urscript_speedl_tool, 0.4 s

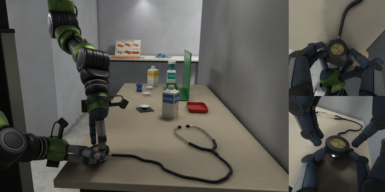R -122 325 594, 94 25 24, 31 -29 -91, 60, tips 0 -19 146, 12 103 128, -12 12 143. L -122 298 596, 0 100 0, 31 0 -95, 64, tips 0 42 145, 12 -40 147, -12 -40 146. Base. Camera 344, 0 25 97, 100 -1 0

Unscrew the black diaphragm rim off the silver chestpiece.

speedl(in_tool([0.000, 0.000, 0.000, 0.00, 0.00, 0.00]), a=5) # right
rq_move(164) # right
set_thumb([0.000, 0.000, 0.000]) # right
set_index([0.000, 0.000, 0.000]) # right
set_middle([0.000, 0.000, 0.000]) # right
speedl(in_tool([0.003, -0.001, -0.014, 0.01, 0.00, 1.58]), a=5) # left
rq_move(124) # left
set_thumb([0.000, 0.000, 0.000]) # left
set_index([0.000, 0.000, 0.000]) # left
set_middle([0.000, 0.000, 0.000]) # left
set_base([0.000, 0.000, 0.000])
